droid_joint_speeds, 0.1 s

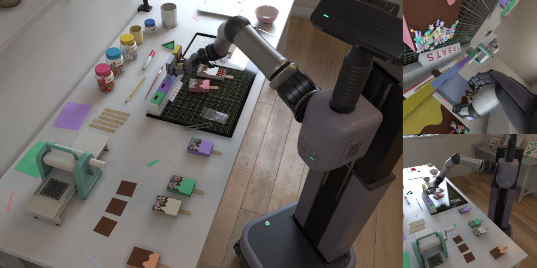R joints 145 64 -71 79 -74 86 -48, 280 -667 113, 69 -69 -21, 70 72 -5, 51, tips 15 7 104, 18 71 105, 4 70 105, -10 70 102. Torso joints 689. Base. Camera 712 510 1122, -28 -59 -75, -90 43 -1

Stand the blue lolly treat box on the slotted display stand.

[0.00, 0.00, 0.00, -0.01, 0.00, 0.00, 0.00, 0.13, -0.003, -0.032, 0.000, 0.000, 0.036, -0.005, 0.000, 0.046, -0.005, 0.000, 0.053, -0.009, 0.000, 0.000, 0.000, 0.00]
